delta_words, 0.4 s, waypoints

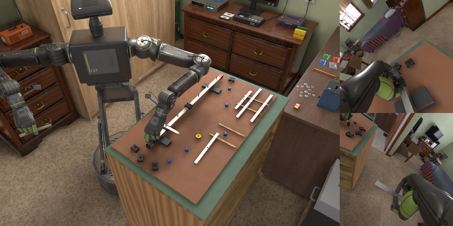R -643 915 830, 0 100 0, 53 0 -85, 3, tips 17 33 106, 18 58 108, 6 45 63, -10 43 55, -22 42 51. L -108 995 846, 0 100 0, 60 0 80, 23, tips 15 -26 124, 23 -64 126, 6 -64 125, -10 -42 56, -22 -41 51. Base. Camera 1926, -2 70 72, 100 3 0

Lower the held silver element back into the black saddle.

R right 0 close 3t499503497i501494497m500500501r500500500l500500500 L up 3 tipaway 0 close 13t500498500i500501500m500500500r500499500l501500500
